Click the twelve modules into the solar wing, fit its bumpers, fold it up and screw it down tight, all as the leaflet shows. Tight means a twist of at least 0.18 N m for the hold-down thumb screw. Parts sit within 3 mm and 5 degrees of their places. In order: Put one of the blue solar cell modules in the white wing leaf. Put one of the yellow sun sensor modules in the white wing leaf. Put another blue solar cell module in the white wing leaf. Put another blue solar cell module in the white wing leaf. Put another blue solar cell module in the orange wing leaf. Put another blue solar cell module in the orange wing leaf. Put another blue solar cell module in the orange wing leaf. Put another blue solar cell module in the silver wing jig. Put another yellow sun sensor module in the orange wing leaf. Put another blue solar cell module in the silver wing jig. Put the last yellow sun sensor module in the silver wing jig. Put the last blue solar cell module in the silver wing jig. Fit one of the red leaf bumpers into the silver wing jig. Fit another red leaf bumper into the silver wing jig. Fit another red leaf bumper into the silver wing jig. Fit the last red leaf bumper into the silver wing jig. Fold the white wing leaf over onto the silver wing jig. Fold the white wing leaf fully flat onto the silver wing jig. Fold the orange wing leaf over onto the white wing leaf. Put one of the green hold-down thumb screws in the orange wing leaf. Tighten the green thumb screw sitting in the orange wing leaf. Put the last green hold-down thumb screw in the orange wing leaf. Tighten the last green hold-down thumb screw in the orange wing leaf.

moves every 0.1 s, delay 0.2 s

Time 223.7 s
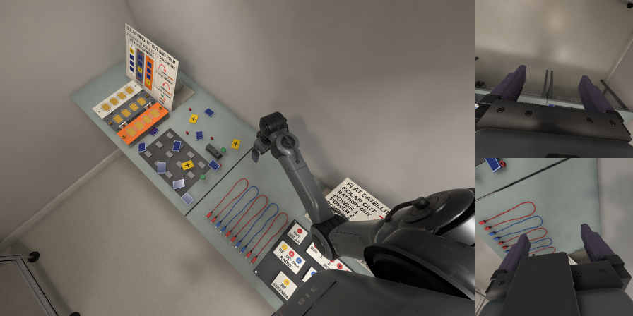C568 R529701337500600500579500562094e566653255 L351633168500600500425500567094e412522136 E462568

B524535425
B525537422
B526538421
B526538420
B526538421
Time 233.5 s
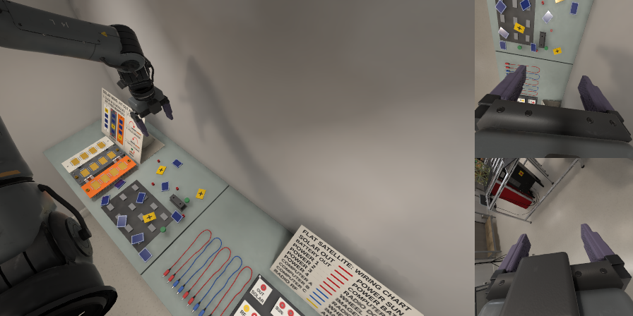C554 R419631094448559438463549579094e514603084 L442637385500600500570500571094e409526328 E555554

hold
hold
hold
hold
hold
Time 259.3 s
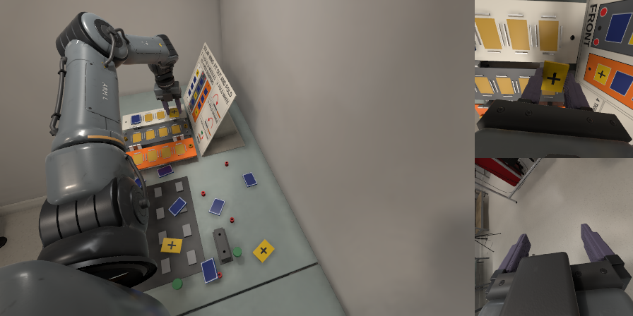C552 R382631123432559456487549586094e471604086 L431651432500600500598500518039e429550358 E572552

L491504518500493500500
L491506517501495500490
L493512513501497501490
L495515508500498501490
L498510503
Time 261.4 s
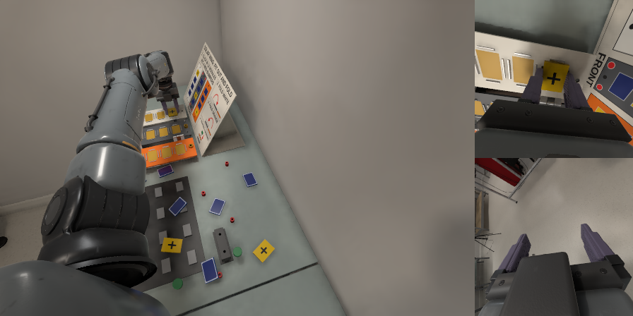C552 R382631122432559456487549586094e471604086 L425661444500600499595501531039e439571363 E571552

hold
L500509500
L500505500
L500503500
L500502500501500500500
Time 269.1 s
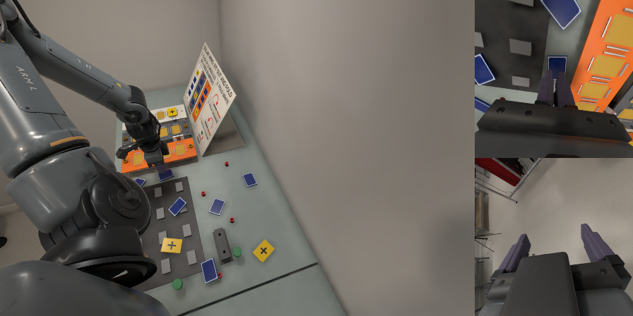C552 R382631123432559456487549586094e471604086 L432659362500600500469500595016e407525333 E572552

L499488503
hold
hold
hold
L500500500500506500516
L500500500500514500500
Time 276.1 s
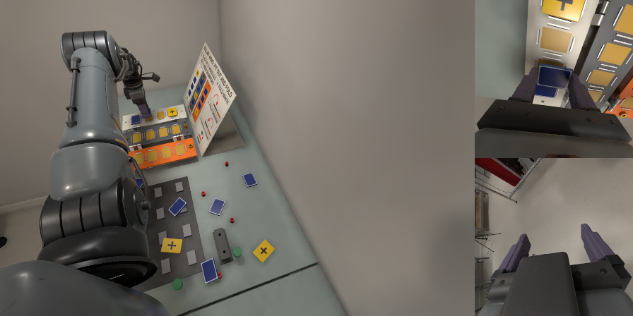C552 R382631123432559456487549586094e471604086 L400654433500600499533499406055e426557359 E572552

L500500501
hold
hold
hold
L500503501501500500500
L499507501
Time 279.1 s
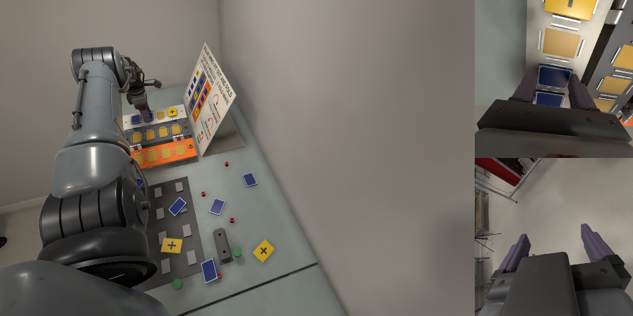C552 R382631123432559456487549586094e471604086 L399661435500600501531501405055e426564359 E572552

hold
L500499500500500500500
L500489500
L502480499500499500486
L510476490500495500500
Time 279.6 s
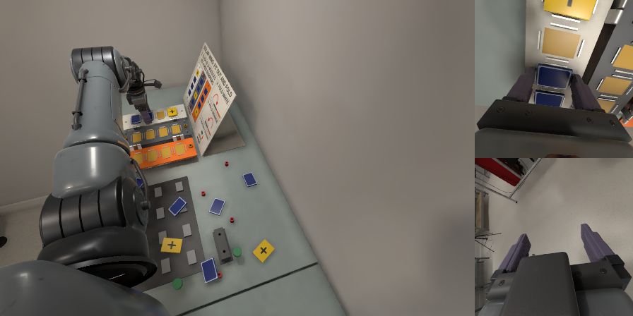C552 R382631122432559456487549586094e471604086 L399661435500600501531501405065e426564359 E572552

L520479479500490500500
L530487470500486500500
L536495464499484500500
L537499461499484500500
L537499461499483499500
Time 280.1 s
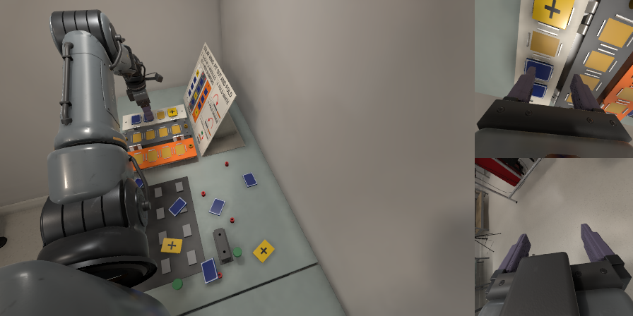C552 R382631123432559456487549586094e471604086 L407651427500600502543502410056e430544356 E572552

L538499461499483499500
L538500461499483500500e500476485
L538500461500483500500e498479486
L537499462500483500500e499482487
L536499462499482500500e500485488
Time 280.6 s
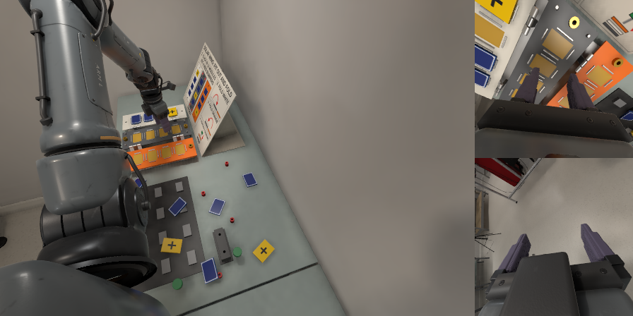C552 R382631123432559456487549586094e471604086 L428651406500600501570501428051e434526348 E572552

L537500462499482499500e500488490
L538500462499482499500e499490492
L539500463499481500500
L541501466500480500500
L543502469500479500500
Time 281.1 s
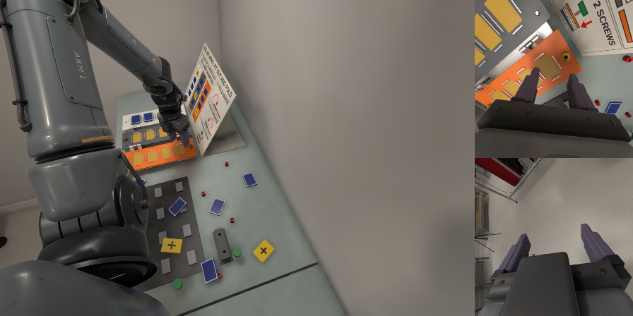C552 R382631122432559456487549586094e471604086 L448651385500600501590500456051e433518342 E572552

L545504473499479500500
L548505477499480500500
L549506480500482500500
L550507482500483500500e518519518
L551507484500484500500e522522519
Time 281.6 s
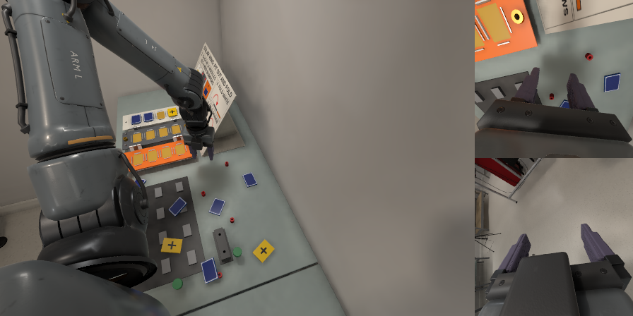C552 R382632123432559456487549586094e471604086 L473652369500600500600500493051e435521345 E572552

L551507487500485500500e525524519
L550508489500486499500e529523516
L547508490500487499500
L538506492500489500500
L527504495500492500500
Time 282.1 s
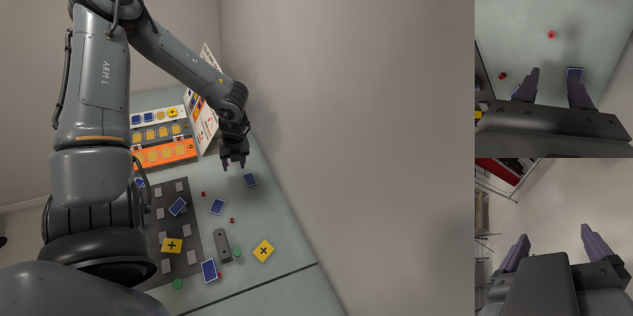C552 R382631123432559456487549586094e471604086 L500656361500600501597500523051e448533354 E572552

L514502498
L504500499500499499500
hold
hold
L500508499499501500500
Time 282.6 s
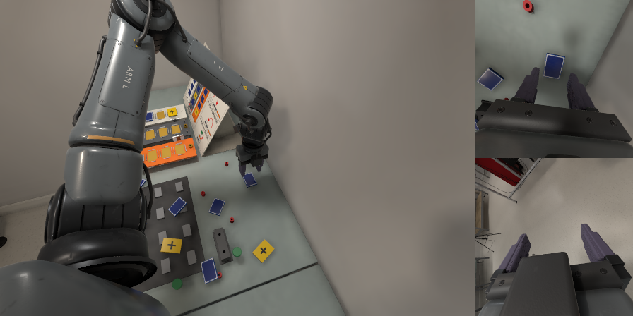C552 R382631123432559456487549586094e471604086 L512658358499600501594500535051e458537356 E571552

L500516498
L500519499500501500500
L500518499
L500516499
L500514500
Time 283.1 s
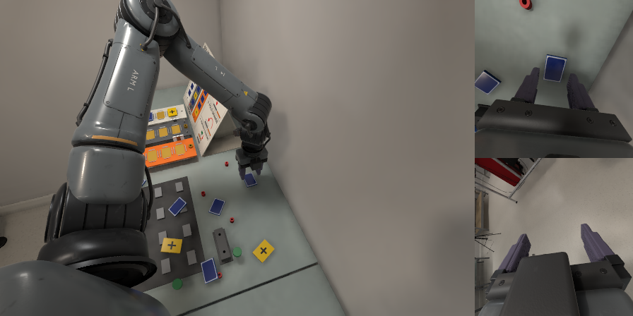C552 R382631122432559456487549586094e471604086 L512664358500600500594500534051e460540358 E571552

L500512500
L500509500
L500505500
hold
hold
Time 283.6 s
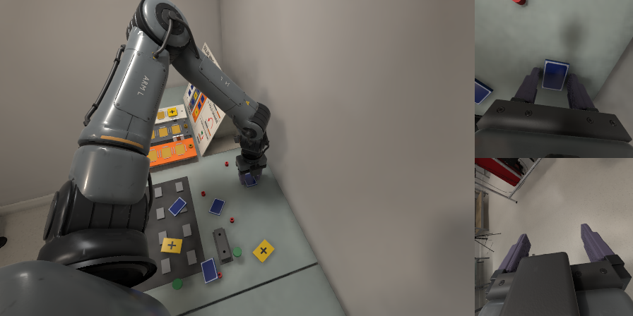C552 R382631123432559456487549586094e471604086 L512670357500600500594500534051e463544359 E572552

L500500500500500500486
L500500500
hold
hold
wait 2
L500500500500500500497
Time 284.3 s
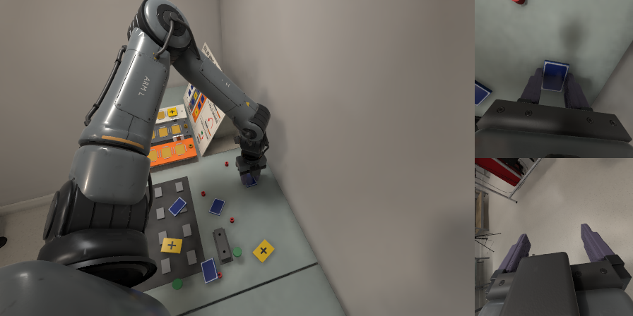C552 R382631123432559456487549586094e471604086 L512671357500600500594500534039e464545359 E572552

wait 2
L500489500
L499477500
L494471502
L486470503e474482494
L471475506e464483493
L456483509e457484491
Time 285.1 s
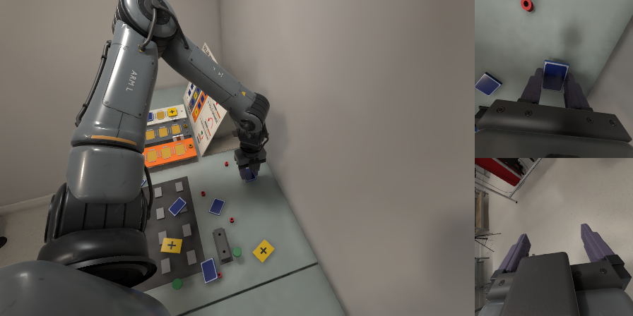C552 R382631122432559456487549586094e471604086 L511661358500600500594500533039e458540358 E572552

L448489510499501500500e459480486
L447491511e466476481
L448492514e472476479
L448493518e477478480
L450494524e483483483
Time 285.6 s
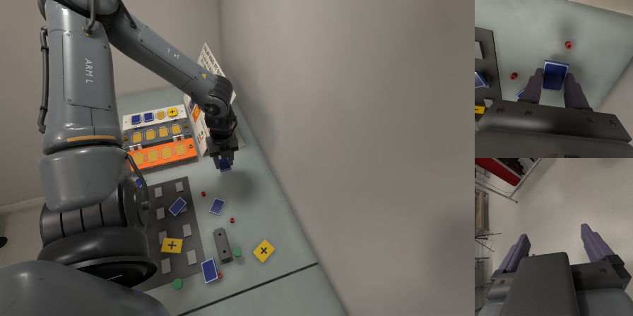C552 R382631122432559456487549586094e471603086 L486653363500600500595500533039e438529351 E572552

L453496530
L457497535
L460498538
L461499540501501501500
L463500541
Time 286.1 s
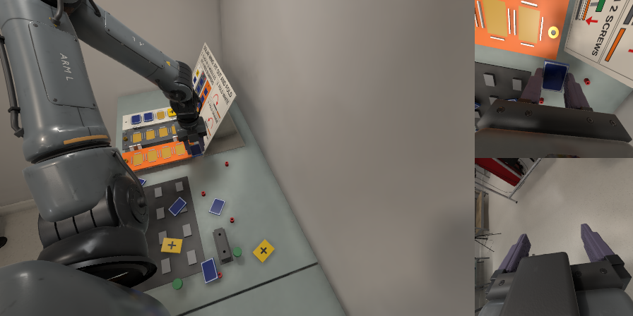C552 R382631122432559456487549586094e471604086 L460651379500600499595500533039e428522343 E572552

L465500542
L467500543500500500500
L467501544
L467501545
L467501545
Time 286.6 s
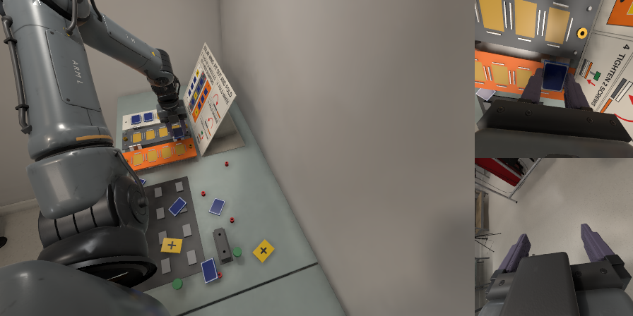C552 R382631123432559456487549586094e471604086 L440651402500600499595500532039e427526346 E571552

L468501545
L468501545501501500500
L468502544
L470504541
L475507536501500500490
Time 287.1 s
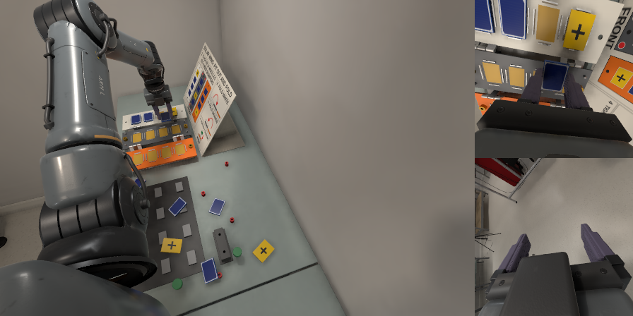C552 R382631123432559456487549586094e471604086 L424651424500600499595500531039e429541354 E572552

L484513524501500500490
L491517511500500500490
L497512504
hold
hold
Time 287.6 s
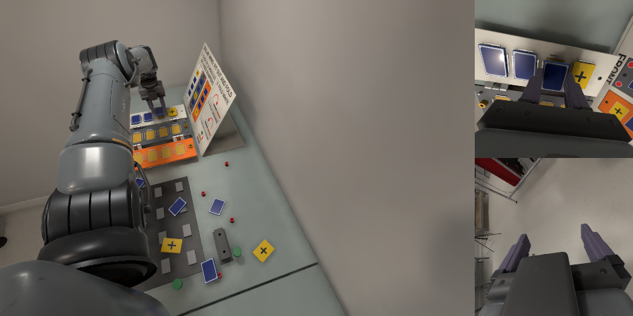C552 R382631123432559456487549586094e471604086 L413656439500600499595500530039e431563361 E572552

hold
hold
hold
L500504499501500501500
L499507499
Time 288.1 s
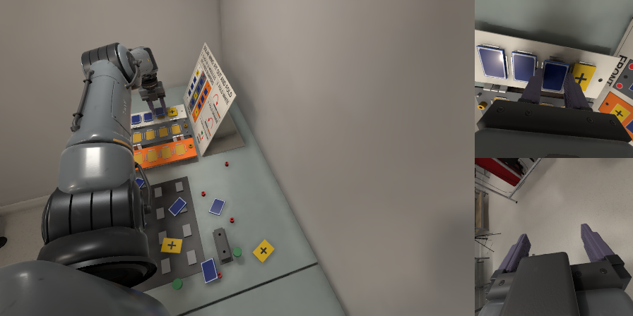C552 R382631123432559456487549586094e471604086 L413657440500600499595500530039e431564361 E572552

L499508499
L499508499
L500508500
L500507500
L500509499
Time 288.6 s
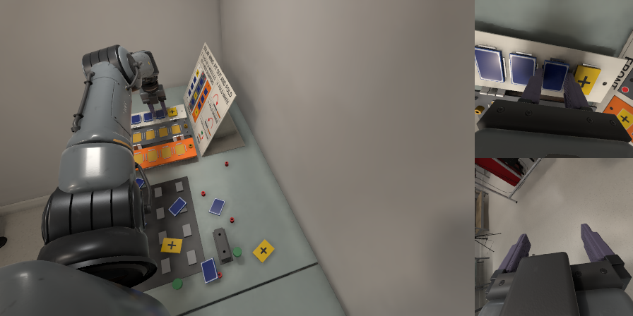C552 R382631123432559456487549586094e471604086 L412661439499600500595501530039e431565361 E572552

L500511499
L500512499
L500512499
hold
hold
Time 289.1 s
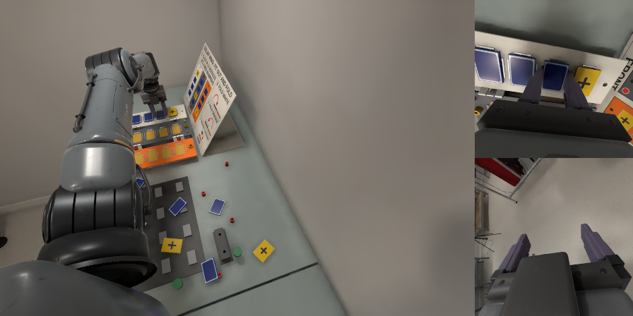C552 R382632123432559456487549586094e471604086 L412661440499600500595501531039e432567361 E572552

L500509500
L500506500
L500503500
L500502500
hold
L500501500
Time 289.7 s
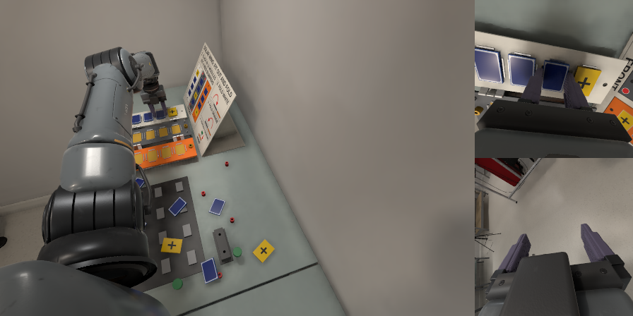C552 R382631123432559456487549586094e471604086 L412661439499600500595501531039e432566361 E572552

hold
hold
L500502500500500500510
L500502500500500500507
hold
hold
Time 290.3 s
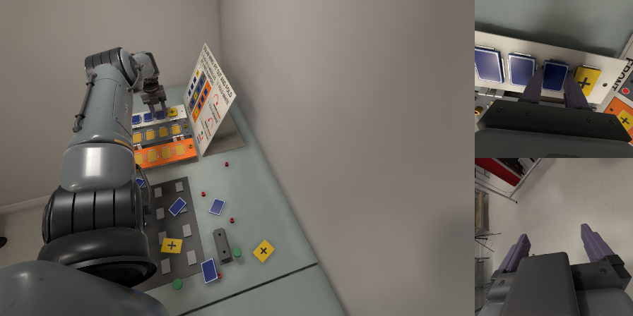C552 R382631123432559456487549586094e471604086 L412661439499600500595501531039e431566361 E572552

hold
hold
L500499499
L501490499
L502480497500500501505
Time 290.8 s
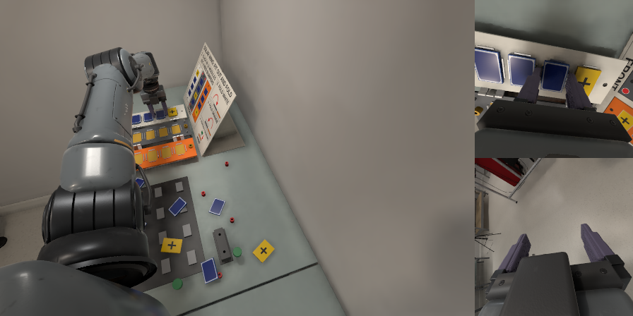C552 R382631123432559456487549586094e471604086 L412661440499600500595501531046e431567361 E572552

L506476486501498501500
L511480472500495500500e493447486
L514488458500493499500
L517495450500493500500
L519498448499492500500
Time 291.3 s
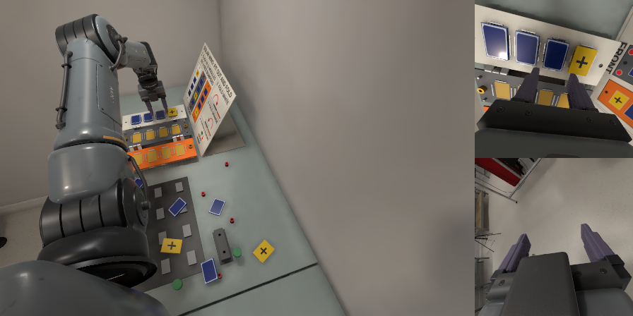C552 R382631123432559456487549586094e471604086 L415652433499600501594501534051e429550358 E571552

L520499449499492500500
L520499449499492500500
L520499448499492500500
L520500448500492499500
L520500449500492499500
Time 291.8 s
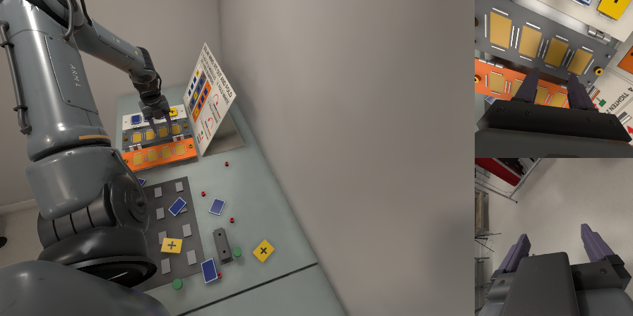C552 R382631123432559456487549586094e471604086 L426651403499600501587501549051e423529346 E572552

L520500449499493500500
L520500450499493500500
L519502451500492500500
L517503453500492500500
L514503463499494499500
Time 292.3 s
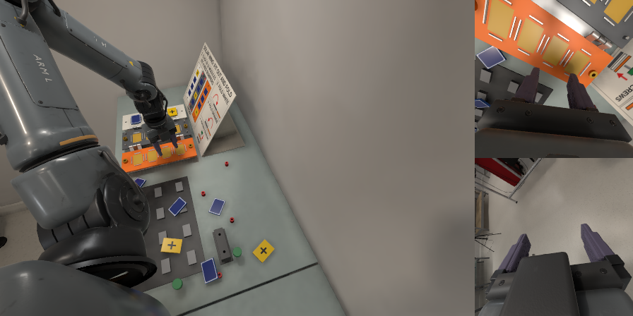C552 R382631123432559456487549586094e471604086 L437651375499600501579500561051e418519335 E571552

L510503475499496499500
L505502488500497500500
hold
L500500500
hold
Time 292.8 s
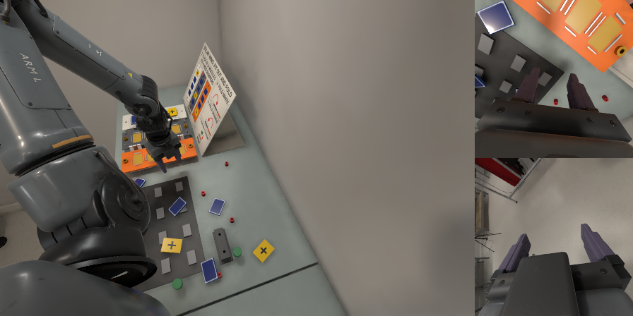C552 R382631122432559456487549586094e471604086 L443652360499600501573500568051e416517332 E572552

hold
B497497498
B492491494
B485485489
B479479485
B474473481
B469468477
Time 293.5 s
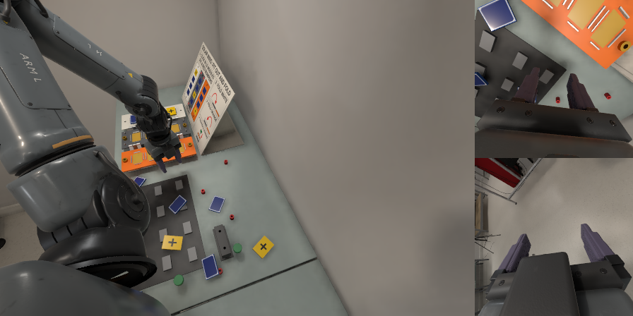C551 R383632123432559456487549586094e471604086 L443652360499600501573500568051e416517332 E571552

B465464474
B461461471
B457457469
L499500499 B454455467
B452453465
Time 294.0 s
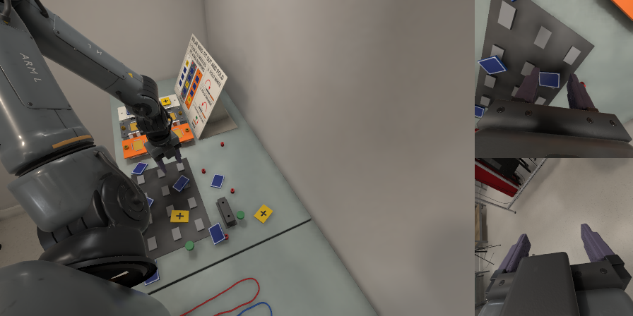C552 R382631123432559456487549586094e471604086 L443652360499600501573500568051e416517332 E571552

B451451464
B451450464
B451451464
B452453465
B454455466
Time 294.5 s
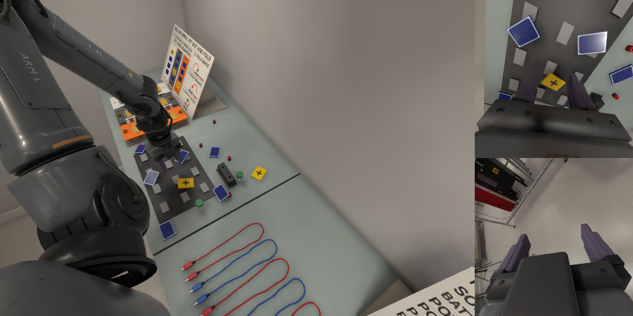C552 R382631123432559456487549586094e468604082 L443652360499600501573500568051e416517329 E571552

B457457468
B460460471
B463463474
B468468477
B474473480
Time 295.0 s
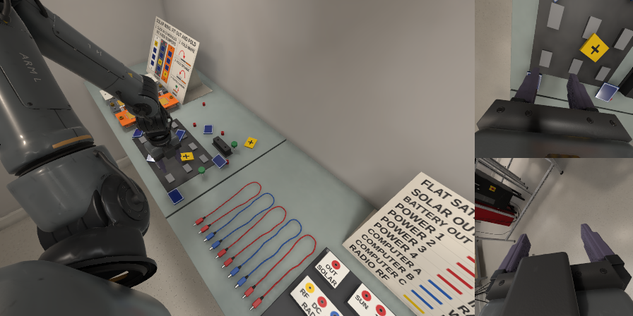C552 R382631122432559456487549586094e468604083 L443652360499600501573500568051e416517330 E572552

B479479484
B485484488
B491490493
B496496497
hold
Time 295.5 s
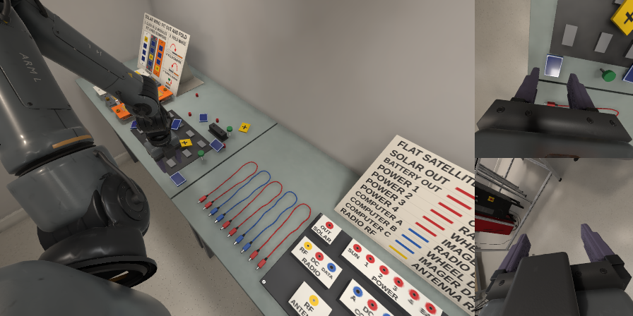C552 R382631122432559456487549586094e471604086 L443652360499600501573500568051e416517332 E572552

hold
hold
hold
L501508499
L502516499
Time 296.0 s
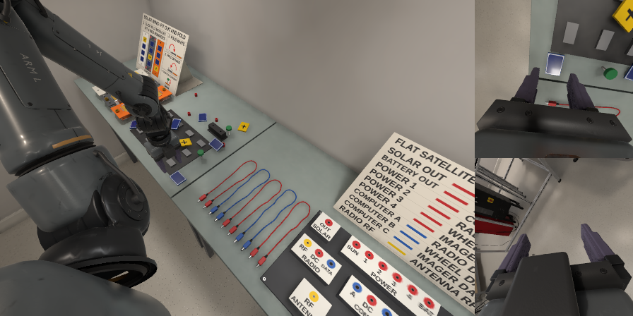C552 R382631123432559456487549586094e471604086 L443652360499600501573500568051e416517332 E571552

L503522499
L503524498499499499500
L502523498
L501520500500500500500
L501517499
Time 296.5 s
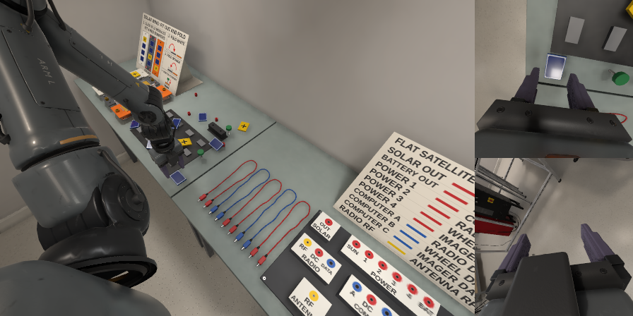C552 R382631123432559456487549586094e471604086 L444659360499600501573500568051e417524339 E572552

L500515500
L500512500
L500509500
L500505500
hold
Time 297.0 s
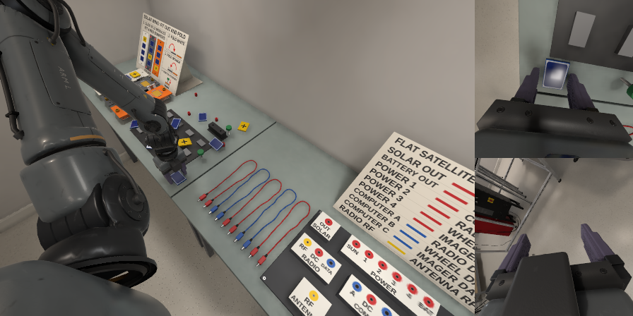C552 R382631123432559456487549586094e471604086 L444670359500600500573500569051e417531345 E571552

L500500500
L500500500500500500486
hold
hold
hold
hold
